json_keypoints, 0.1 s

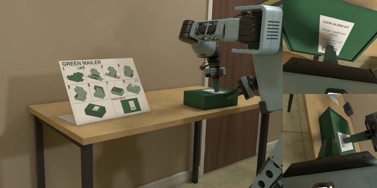R 359 -16 71, 62 63 -46, 59 0 81, 14. L 437 -9 92, -20 1 -98, -4 -100 -1, 0. Base. Camera -762 1284 379, 82 -54 -18, -55 -84 1
{"right": {"points": [283.7, -92.0, 126.2, 348.7, -15.9, 57.8, 368.7, -16.0, 85.0]}, "left": {"points": [460.6, -11.0, 210.0, 436.6, -19.3, 92.3, 437.4, 0.7, 92.4]}, "base": [0.0, 0.0, 0.000]}

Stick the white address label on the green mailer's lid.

{"right": {"points": [285.6, -91.5, 126.5, 351.1, -15.6, 58.3, 371.1, -15.8, 85.9]}, "left": {"points": [454.7, -10.0, 206.9, 429.1, -18.1, 89.5, 429.9, 1.8, 89.7]}, "base": [0.1, 0.1, 0.000]}
